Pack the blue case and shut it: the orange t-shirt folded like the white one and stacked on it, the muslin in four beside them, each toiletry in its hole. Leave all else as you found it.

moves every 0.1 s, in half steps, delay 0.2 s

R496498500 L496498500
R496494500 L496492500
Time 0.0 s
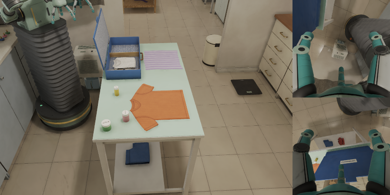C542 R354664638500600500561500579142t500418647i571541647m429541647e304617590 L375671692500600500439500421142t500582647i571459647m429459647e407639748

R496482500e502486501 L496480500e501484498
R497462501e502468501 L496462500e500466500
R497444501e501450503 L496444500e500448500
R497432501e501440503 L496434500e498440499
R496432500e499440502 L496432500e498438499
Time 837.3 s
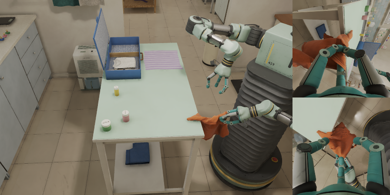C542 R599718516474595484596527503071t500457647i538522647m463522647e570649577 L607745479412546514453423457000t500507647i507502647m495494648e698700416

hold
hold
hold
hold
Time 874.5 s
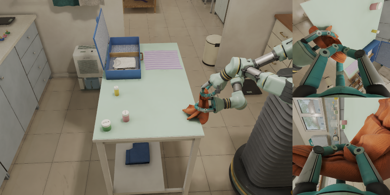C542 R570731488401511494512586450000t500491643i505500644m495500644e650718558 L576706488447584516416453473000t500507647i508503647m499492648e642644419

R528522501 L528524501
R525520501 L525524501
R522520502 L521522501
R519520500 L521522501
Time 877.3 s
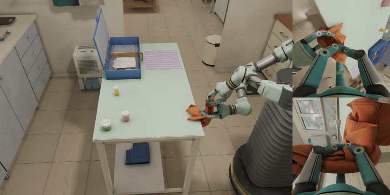C542 R581744489401511495512586450000t500491643i505500644m495500644e656726559 L586719489448584516416453473000t500507647i508503647m499492648e642650417

hold
hold
hold
hold
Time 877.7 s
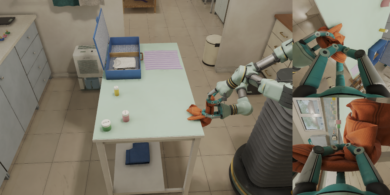C542 R582744489401511495512586450000t500491643i505500644m495500644e657727560 L586718489448584516416453473000t500507647i508503647m499492648e642649417

hold
R512496500 L509494501
R518496502 L513492501
L513492501
hold
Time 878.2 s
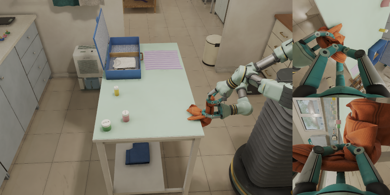C542 R582744489401511495512586450000t500491643i505500644m495500644e657727560 L586718489448584516416453473000t500507647i508503647m499492648e642648417

R507498500
hold
hold
hold
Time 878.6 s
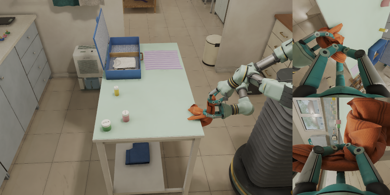C542 R584744489401511495512586450000t500491643i505500644m495500644e658727560 L587717489448584516416453473000t500507647i508503647m499492648e642648417

hold
hold
R513496501 L511494502
R519496500 L518494502
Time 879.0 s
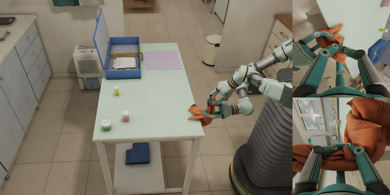C542 R584744489401511495512586450000t500491643i505500644m495500644e658728560 L587717489448584516416453473000t500507647i508503647m499492648e642648417

R519496500
R514498500
hold
hold
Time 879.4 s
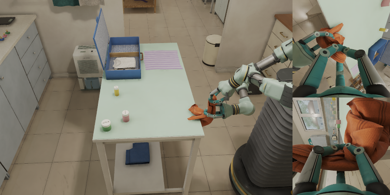C542 R585744489401511495512586450000t500491643i505500644m495500644e658728560 L589717489448584516416453473000t500507647i508503647m499492648e643647416

hold
hold
hold
hold
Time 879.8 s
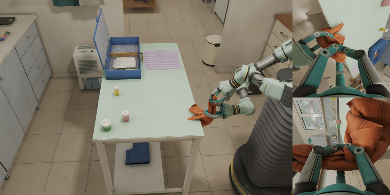C542 R585744489401511495512586450000t500491643i505500644m495500644e659728560 L589717489448584516416453473000t500507647i508503647m499492648e643647416

R514498500 L511496502
R521498501 L518496502
R521498501
R516496501
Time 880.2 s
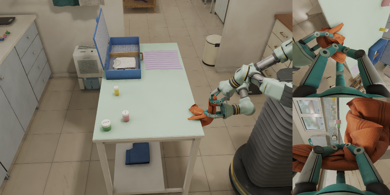C542 R586744489401511495512586450000t500491643i505500644m495500644e659729560 L589717489448584516416453473000t500507647i508503647m499492648e643647416

L506494501
hold
hold
hold
